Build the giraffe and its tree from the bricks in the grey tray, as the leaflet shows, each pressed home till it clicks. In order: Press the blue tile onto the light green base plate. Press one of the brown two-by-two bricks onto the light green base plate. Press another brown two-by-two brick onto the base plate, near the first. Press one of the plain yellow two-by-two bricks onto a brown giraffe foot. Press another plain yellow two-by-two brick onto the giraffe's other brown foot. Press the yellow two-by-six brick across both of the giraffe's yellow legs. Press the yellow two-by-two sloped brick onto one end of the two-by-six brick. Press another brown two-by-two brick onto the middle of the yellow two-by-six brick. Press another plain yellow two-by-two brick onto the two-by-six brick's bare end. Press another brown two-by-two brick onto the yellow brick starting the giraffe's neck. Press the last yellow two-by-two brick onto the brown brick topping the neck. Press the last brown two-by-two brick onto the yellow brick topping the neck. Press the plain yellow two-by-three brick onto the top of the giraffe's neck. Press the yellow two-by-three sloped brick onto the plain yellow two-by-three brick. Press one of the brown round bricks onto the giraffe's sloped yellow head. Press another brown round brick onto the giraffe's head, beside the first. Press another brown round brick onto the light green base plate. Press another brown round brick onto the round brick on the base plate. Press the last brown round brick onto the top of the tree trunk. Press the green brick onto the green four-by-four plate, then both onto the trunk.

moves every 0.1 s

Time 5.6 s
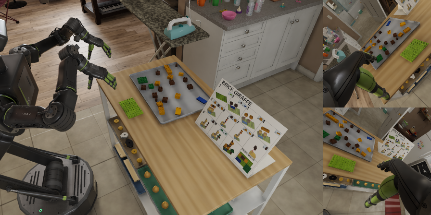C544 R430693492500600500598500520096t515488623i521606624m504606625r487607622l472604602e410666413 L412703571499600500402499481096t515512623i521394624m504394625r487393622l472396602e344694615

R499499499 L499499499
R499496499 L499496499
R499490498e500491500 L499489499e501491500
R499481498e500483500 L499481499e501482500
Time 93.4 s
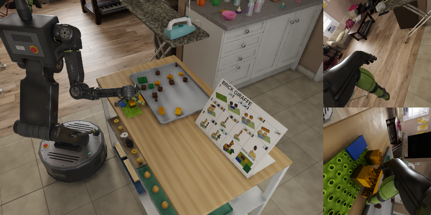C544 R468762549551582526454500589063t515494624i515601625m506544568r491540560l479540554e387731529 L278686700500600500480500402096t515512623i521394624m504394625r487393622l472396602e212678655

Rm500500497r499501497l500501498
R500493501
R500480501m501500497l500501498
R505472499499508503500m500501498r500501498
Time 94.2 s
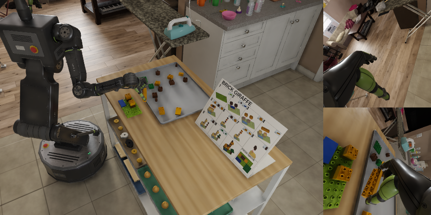C544 R476748545540592503494499600064t515494624i515601625m506545563r490542556l478541551e393728526 L278686700500600500480500402096t515512623i521394624m504394625r487393622l472396602e212678655

R523494493500529514500e520496504
R522496494502530513500
R521497495503530513500
R521497495504529513500
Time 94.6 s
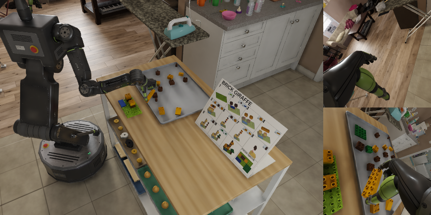C544 R486747542518598493538500592064t515494624i515601625m506545563r490542556l478541551e401725528 L279686700500600500480500402096t515512623i521394624m504394625r487393622l472396602e212678655

R521497496506529512500
R521498497507530511500
R520498498508529510500
R519498500510529509500
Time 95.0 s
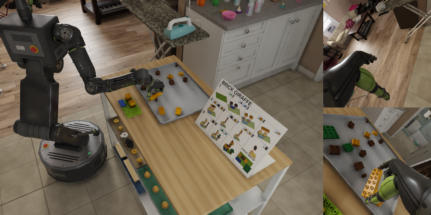C544 R494747541498600502574500567064t515494624i515601625m506545563r490542556l478541551e409724531 L279686700500600500480500402096t515512623i521394624m504394625r487393622l472396602e212678655

R519499502511529508500
R518500504511529507500
R517500505512529506500
R517500506513529504500e505511519
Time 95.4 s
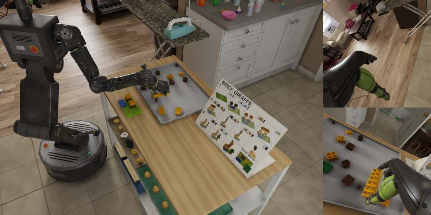C544 R502747543493597523596500528064t515494624i515601625m506545563r490542556l478541551e414725536 L279686700500600500480500402096t515512623i521394624m504394625r487393622l472396602e212678655

R516501508513530502500
R515501510513530501500
R514502511513529499500
R514504512513529498500
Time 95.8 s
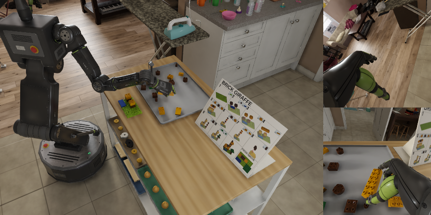C544 R510748548507590543599500483064t515494624i515601625m506545563r490542556l478541551e414731546 L279686700499600500480500402096t515512623i521394624m504394625r487393622l472396602e212678655

R515506514513529496500
R515511514513529495500
R514518514512529494500
R510521511509523494500
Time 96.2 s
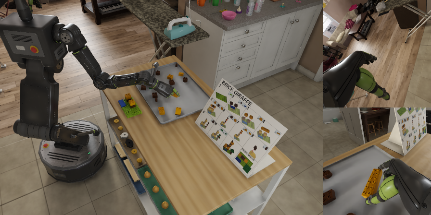C544 R517753553531580551585501447064t515494624i515601625m506545563r490542556l478541551e412739562 L279686700499600500480500402096t515512623i521394624m504394625r487393622l472396602e212678655

R504520507505512496500
R500515502501505498500
hold
R499501499500500500500
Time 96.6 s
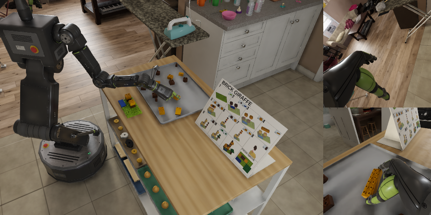C544 R519759555541577550578500437064t515494624i515601625m506545563r490542556l478541551e409741568 L279686700500600500480499402096t515512623i521394624m504394625r487393622l472396602e212678655

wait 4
R499498499
hold
hold
hold
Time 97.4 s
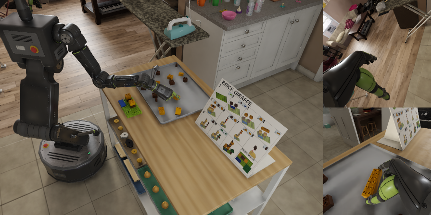C544 R518759555540577550578500437064t515494624i515601625m506545563r490542556l478541551e409741568 L279686700500600500480499402096t515512623i521394624m504394625r487393622l472396602e212678655

R499503500503500498500
R499507499506500496500
R499507499504500497500
R499503499501500498500t500512502i501488502r500501500l500501500
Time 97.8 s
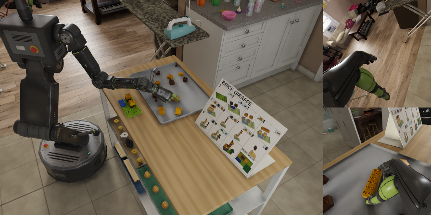C544 R519761555543572554578500437064t515494624i515601625m506545563r490542556l478541551e408742568 L279686700500600500480499402096t515512623i521394624m504394625r487393622l472396602e212678655

R499501500t500504501i500496501l500501500
Rt500499500i500501500r500499500l500499500
Rt500497500i500503500r500499500l500499500
Rt500496499i500504499
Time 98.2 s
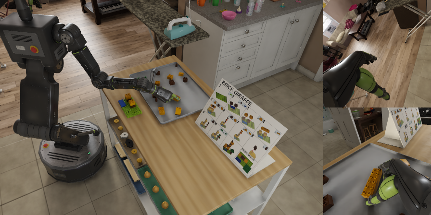C544 R518762555544572554578500437068t515491624i515604624m506545563r490541556l478541551e407742568 L279686700500600500480499402096t515512623i521394624m504394625r487393622l472396602e212678655

Rt500495499m500499505r500499504l501499504
Rm500500506l501499503
R499499500t501499500m500500506r500499507l501499506
Ri500499500m500500506
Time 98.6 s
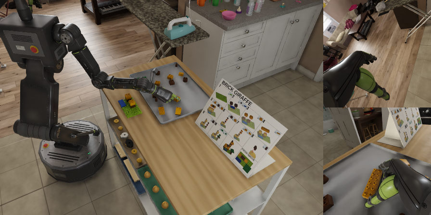C544 R518762555544572554578500437073t515487623i515606623m506544570r490540562l479539556e407742568 L279686700500600500480499402096t515512623i521394624m504394625r487393622l472396602e212678655

Rt500501500i500499500m500499505r500500504l500499504
Rl500500502
Rr500500502l500500502
hold
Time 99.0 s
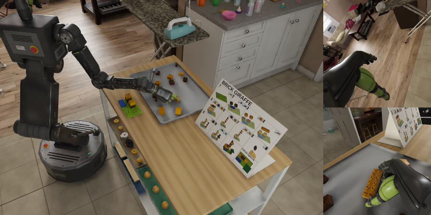C544 R518762555544572554578500437071t515488623i516605623m506543574r490540565l479539559e407742568 L279686700500600500480499402096t515512623i521394624m504394625r487393622l472396602e212678655

R500493500
R500488500
R500490500499497501500
R500494500497492503500
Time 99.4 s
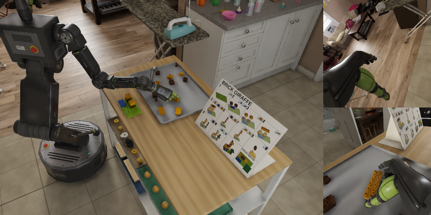C544 R518759555541573554580500440071t515488623i516605623m506543574r490540566l479539560e408741567 L279687700500600499480499402096t515512623i521394624m504394625r487393622l472396602e212678655

R501494499493483504500
R503492499490476505500
R503492500488473506500e522478468
R502493500487472505500e523475473
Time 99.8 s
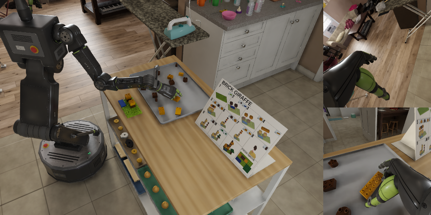C544 R519757555519583553594500467071t515488623i516605623m506543574r490540566l479539560e415734554 L279686700500600500480499402096t515512623i521394624m504394625r487393622l472396602e212678655

R502493501487471503500e522475477
R502493502487472501500
R501494502487472500500
R500493502486472498500
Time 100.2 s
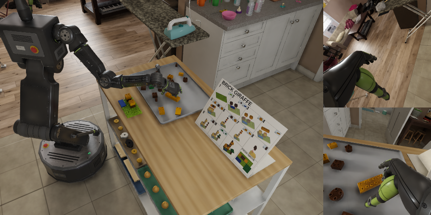C544 R519755555494593535599500516071t515488623i516605623m506543574r490540566l479539560e424724546 L279686700500600500480499402096t515512623i521394624m504394625r487393622l472396602e212678655

R500493503486472497500
R500494503487472496500
R500494503488472494500
R499494502489472493500
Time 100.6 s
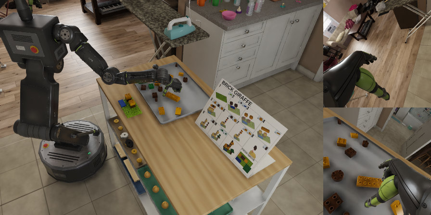C544 R519753555492599512583500555071t515488623i516605623m506543574r490540566l479539560e431715543 L279686700499600500480499402096t515512623i521394624m504394625r487393622l472396602e212678655

R499494503490472492500
R499495504491474491500
R499497503494484494500
hold
